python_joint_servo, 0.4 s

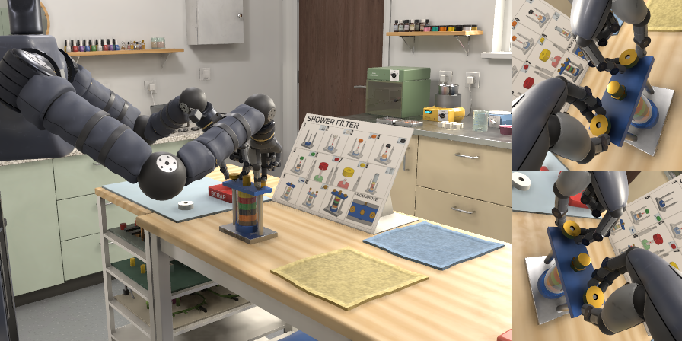R joints 52 21 -44 84 67 -79 -29, 575 -48 1003, 0 -1 -100, 32 95 -1, 21, tips 17 29 124, 23 65 124, 6 65 124, -10 40 59, -21 40 53. L joints 47 25 -55 112 28 -90 48, 526 52 1003, -1 -1 -100, -97 23 1, 21, tips 14 -30 124, 24 -67 125, 6 -65 124, -10 -40 59, -21 -40 53. Torso joints 783. Base. Camera 290 -1450 1370, 19 96 -23, 98 -20 -2
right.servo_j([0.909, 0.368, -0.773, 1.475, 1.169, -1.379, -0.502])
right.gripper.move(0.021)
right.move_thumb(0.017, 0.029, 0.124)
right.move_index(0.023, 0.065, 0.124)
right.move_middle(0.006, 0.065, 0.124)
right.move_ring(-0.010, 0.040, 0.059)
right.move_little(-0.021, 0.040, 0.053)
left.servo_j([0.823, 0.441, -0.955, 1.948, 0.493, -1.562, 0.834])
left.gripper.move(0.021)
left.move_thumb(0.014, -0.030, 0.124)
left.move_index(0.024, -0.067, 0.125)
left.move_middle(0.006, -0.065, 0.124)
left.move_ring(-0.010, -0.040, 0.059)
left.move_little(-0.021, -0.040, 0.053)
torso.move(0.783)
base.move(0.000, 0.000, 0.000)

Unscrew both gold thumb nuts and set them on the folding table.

right.servo_j([0.942, 0.348, -0.780, 1.400, 1.265, -1.419, -0.686])
right.gripper.move(0.025)
right.move_thumb(0.016, 0.027, 0.124)
right.move_index(0.023, 0.067, 0.125)
right.move_middle(0.006, 0.068, 0.124)
right.move_ring(-0.010, 0.040, 0.061)
right.move_little(-0.021, 0.040, 0.054)
left.servo_j([0.815, 0.392, -0.956, 1.946, 0.395, -1.671, 0.962])
left.gripper.move(0.028)
left.move_thumb(0.014, -0.026, 0.124)
left.move_index(0.024, -0.072, 0.125)
left.move_middle(0.006, -0.070, 0.125)
left.move_ring(-0.010, -0.040, 0.061)
left.move_little(-0.021, -0.040, 0.054)
